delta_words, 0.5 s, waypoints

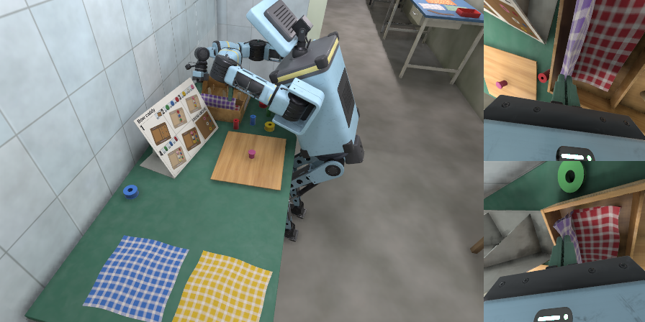R -213 792 1386, -9 92 -38, 24 39 89, 2. L -39 792 1341, -10 92 -37, 22 38 90, 2. Base. Camera 912, 2 68 73, 100 -3 0

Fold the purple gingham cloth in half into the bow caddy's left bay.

R right 4 down 7 away 18 tipaway 0 close 2 L right 4 down 6 away 18 tipaway 0 close 2 B500500500
